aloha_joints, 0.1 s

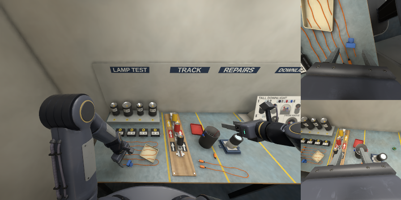R joints 8 -25 -21 116 12 44 124, 360 -382 382, 72 15 -67, 21 -98 0, 55. L joints -26 37 -30 130 19 22 50, 322 160 66, -7 -16 -98, -92 39 0, 72. Torso joints 529. Base. Camera 57 0 774, 78 0 -63, 0 -100 0
[-0.447, 0.647, -0.525, 2.266, 0.328, 0.387, 0.880, 0.66, 0.134, -0.437, -0.368, 2.027, 0.203, 0.769, 2.159, 0.50, 0.529, 0.000, 0.000, 0.000]

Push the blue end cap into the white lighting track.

[-0.436, 0.657, -0.514, 2.265, 0.334, 0.376, 0.876, 0.66, 0.134, -0.436, -0.368, 2.026, 0.203, 0.769, 2.160, 0.50, 0.529, 0.000, 0.000, 0.000]
